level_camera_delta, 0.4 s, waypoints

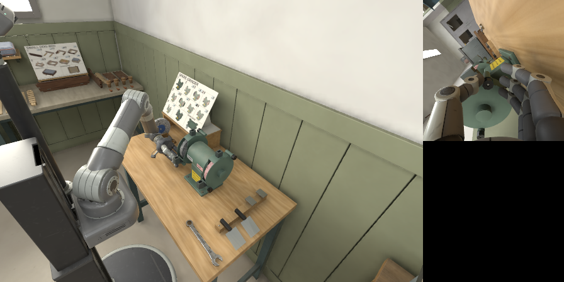R -150 795 912, 66 13 -74, 41 77 50, 32, tips 0 -32 177, 30 23 178, 0 23 178, -30 23 178. Base. Camera 882, 3 58 81, 100 -5 0

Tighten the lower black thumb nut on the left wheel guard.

R493479493491506492493t500508498i500500500m500500500r500500500 B500500500
